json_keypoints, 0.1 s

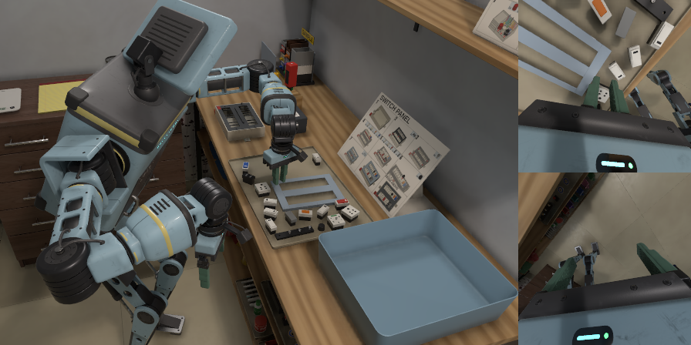R 401 -335 193, 0 0 -100, 0 -100 0, 110. L 483 151 114, 0 0 -100, -69 -73 0, 19. Base. Camera 642 -1061 1027, -15 79 -59, 98 21 4
{"right": {"points": [401.4, -334.8, 313.2, 401.0, -269.6, 193.3, 400.8, -399.6, 193.1]}, "left": {"points": [482.1, 151.2, 234.4, 469.3, 137.3, 114.3, 496.1, 165.6, 114.5]}, "base": [0.0, 0.0, 0.000]}

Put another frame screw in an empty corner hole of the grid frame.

{"right": {"points": [401.1, -335.0, 313.1, 400.8, -269.6, 193.3, 400.6, -399.6, 192.9]}, "left": {"points": [508.0, 94.1, 233.4, 494.4, 81.2, 113.3, 524.4, 106.1, 113.6]}, "base": [0.1, -0.1, 0.000]}
